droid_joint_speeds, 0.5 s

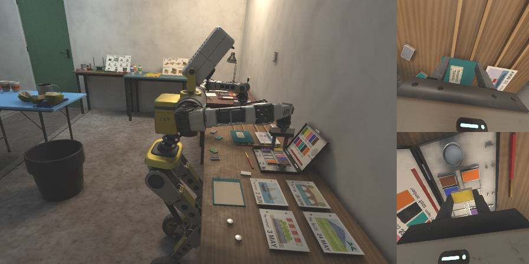R joints 100 5 -106 68 -75 80 -31, 500 8 80, 0 0 -100, -100 -3 0, 46. L joints 80 89 -76 117 92 -94 -60, 337 402 97, 1 0 -100, 100 4 1, 60. Torso joints 312. Base. Camera 164 -1102 596, -7 92 -38, 100 9 4

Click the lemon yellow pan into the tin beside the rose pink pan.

[-0.27, -0.70, -0.01, -1.12, -0.01, 0.07, -0.38, 0.68, 0.00, 0.00, 0.00, 0.00, 0.00, 0.00, 0.00, 0.46, 0.000, 0.000, 0.000, 0.000]
